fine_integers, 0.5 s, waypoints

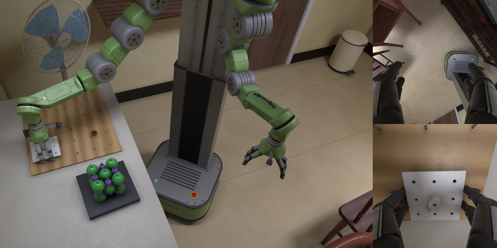R 536 -473 844, 0 0 -100, 70 71 0, 109, tips 18 -63 147, 18 62 147, -18 62 147, -18 -62 147. L 334 410 987, 0 0 -100, 0 -100 0, 126, tips 18 74 147, 18 -74 147, -18 -74 147, -18 74 147. Base. Camera 1144 317 1993, -65 -19 -74, -37 93 8
53625,-47260,84405,-11891,-29044,-49,10869,1829,-6295,14733,1842,6173,14672,-1842,6160,14678,-1842,-6250,14686,33370,41044,98725,-31400,14,26,12610,1842,7399,14658,1842,-7408,14653,-1842,-7408,14653,-1842,7407,14654,0,0,0

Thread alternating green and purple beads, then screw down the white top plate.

53663,-47236,85668,-11893,-29049,-43,9142,1829,-4745,14991,1842,3543,14829,-1842,3515,14823,-1842,-3469,14897,33377,41048,98722,-31396,15,27,12610,1842,7402,14656,1842,-7410,14652,-1842,-7410,14652,-1842,7410,14652,-2,16,2
